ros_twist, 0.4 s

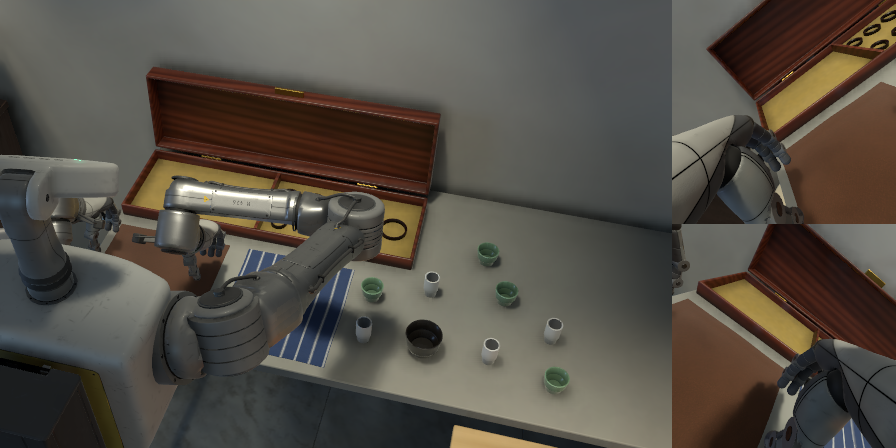R 500 -1 79, -1 0 -100, 100 0 -1, 53, tips 13 16 134, 25 85 136, 6 85 135, -11 86 131. L 514 226 81, 0 0 -100, -100 0 0, 53, tips 13 -16 134, 25 -85 136, 6 -85 135, -11 -86 131. Base. Camera -547 -536 1382, 68 16 -72, 24 -97 2

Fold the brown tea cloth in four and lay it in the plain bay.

right_twist: {linear: {x: -0.009, y: 0.030, z: -0.087}, angular: {x: 0.00, y: 0.00, z: 0.00}}
right_gripper: {position: 0.053}
right_thumb: {thumb_x: 0.000, thumb_y: 0.000, thumb_z: 0.000}
right_index: {index_x: 0.000, index_y: 0.000, index_z: 0.000}
right_middle: {middle_x: 0.000, middle_y: 0.000, middle_z: 0.000}
right_ring: {ring_x: 0.000, ring_y: 0.000, ring_z: 0.000}
left_twist: {linear: {x: -0.041, y: -0.011, z: -0.091}, angular: {x: 0.00, y: 0.00, z: 0.00}}
left_gripper: {position: 0.053}
left_thumb: {thumb_x: 0.000, thumb_y: 0.000, thumb_z: 0.000}
left_index: {index_x: 0.000, index_y: 0.000, index_z: 0.000}
left_middle: {middle_x: 0.000, middle_y: 0.000, middle_z: 0.000}
left_ring: {ring_x: 0.000, ring_y: 0.000, ring_z: 0.000}
cmd_vel: {linear: {x: 0.000, y: 0.000}, angular: {z: 0.000}}
